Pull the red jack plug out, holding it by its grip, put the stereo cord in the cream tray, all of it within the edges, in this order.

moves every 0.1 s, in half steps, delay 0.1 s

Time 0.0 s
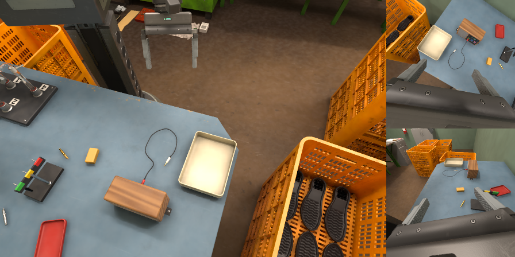C560 R351620352590542487493484401110e242617392 L482606359499584446400499500110e525537439

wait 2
L502502497499500502500
L506506495498498503500e508516506
L513510490497496508500e511526511
L518516486495496509500e513536513
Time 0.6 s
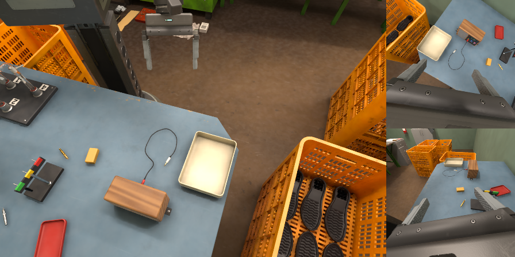C560 R351620351590542487493485401110e242617392 L483607358498584445400497499110e527540440

L522522482494494511500e519546518
L522530479493494512500e521558516
L521536473493494515500e521572512
L517546468493496515500e520584503
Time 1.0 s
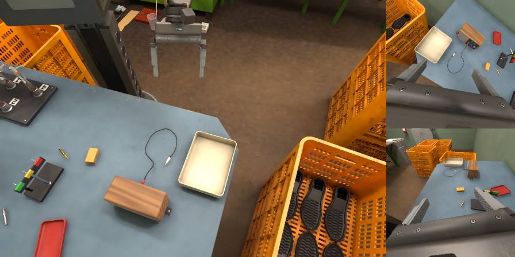C560 R351620351590542487493485401110e242617392 L487612354493581442401488496110e530551442

L514556460493498515500e518590496
L504564455492500514500e513592487
L494570449493502512500e510596475
L480576444494504511500e504598460
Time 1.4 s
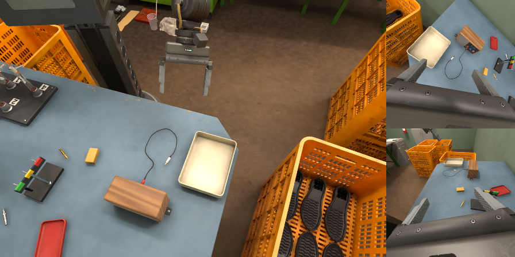C560 R351620352590542487493484401110e242617391 L489624346485577438402478496110e533569440

L470580441495508506500e497592449
L458580437495510504500e490584441
L446578433496514499500e484574429
L439572435495516496500e478560424
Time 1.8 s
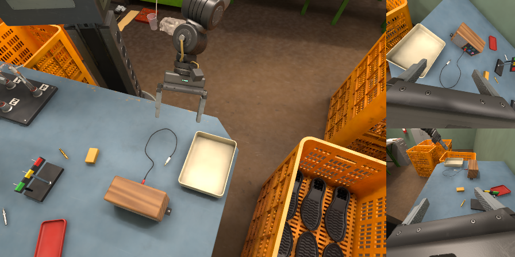C560 R351620351590542487493485401110e242617392 L482639334479575437403475503110e531585429

L434568436496518492500e473550418
L433560440497520488500e468538414
L436552442497520485500e465526415
L441544446495520484500e464512419
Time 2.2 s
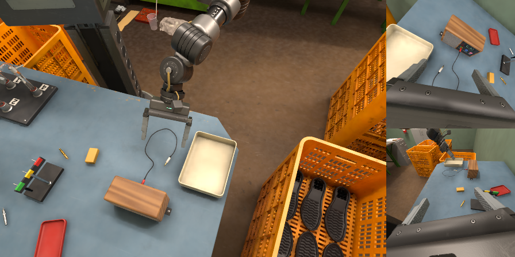C560 R351620351590542487493484401110e242617392 L469652322476575439403482516110e525593412

L447536454495518484500e465504427
L457526461496516482500e470502438
L465520467496514482500e474502449
L474514472497512485500e476496456
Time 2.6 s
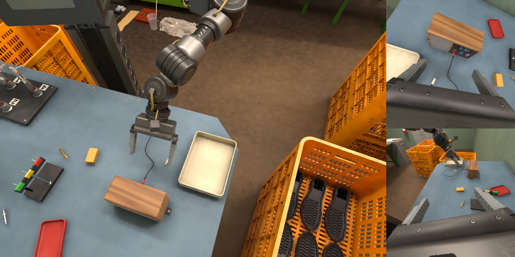C560 R351620351590542487493484401110e242617392 L460657314478576439404494528110e519594400

L482510478496510489500e483494469
L490506487498506493500e491494483
hold
hold
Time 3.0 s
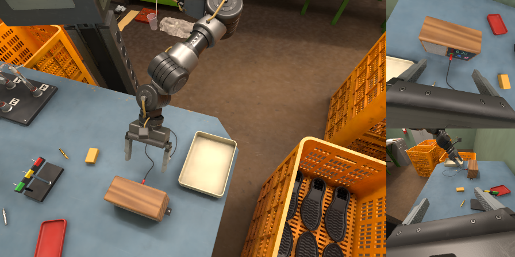C560 R351620351590542487493485401110e242617392 L458659311479577439405500532110e517593395

hold
hold
L498506493500500500484
L494516488500500500460
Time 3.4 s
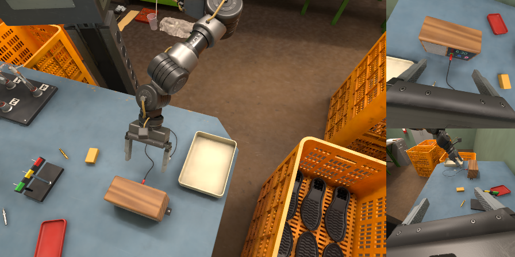C560 R351620351590542487493485401110e242617392 L458659310479577439405500532110e517593395

L492528478500500500460
L489538471500500500460
L489542469500500500460
L489542469500500500460
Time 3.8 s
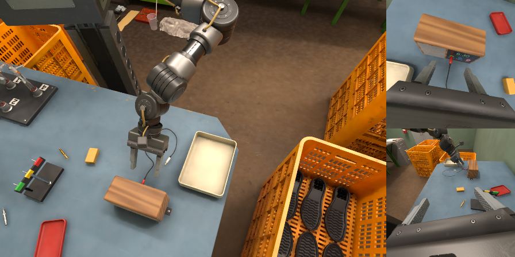C560 R351620351590542487493485401110e242617392 L456666305479577440405500532054e513597392

L491536473498500499465
L490530477
L494520485
L495510491
